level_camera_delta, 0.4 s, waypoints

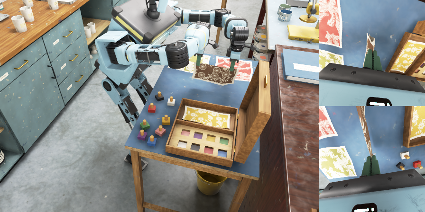R 224 809 1255, 0 100 0, -27 0 -96, 2. L 404 809 1199, -1 100 0, -28 0 -96, 2. Base. Camera 996, 0 67 74, 100 0 0

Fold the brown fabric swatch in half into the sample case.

R499500499500500500501 L500500499500500500501 B513451502
